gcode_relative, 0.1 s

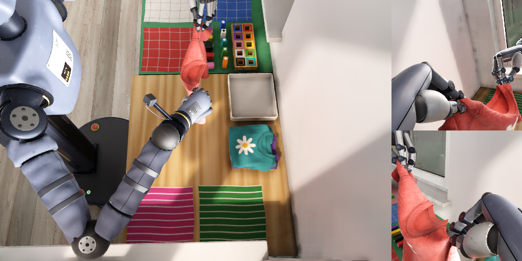R 506 -68 1136, 1 68 -73, 85 38 37, 0, tips 12 44 123, 22 49 125, 2 48 126, -13 47 122, -28 49 110. L 522 122 1214, -1 -62 -78, -65 60 -47, 0, tips 14 -44 125, 23 -52 126, 2 -52 127, -13 -47 122, -28 -49 109. Base. Camera 487 -534 1985, 2 37 -93, 100 -3 1

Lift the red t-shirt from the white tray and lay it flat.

T1 G91 G1 X5.7 Y-3.2 Z6.6 A-2.6 B-1.4 C-2.7 S0.0
T2 G91 G1 X4.2 Y1.8 Z-4.1 A0.2 B0.2 C2.8 S0.0
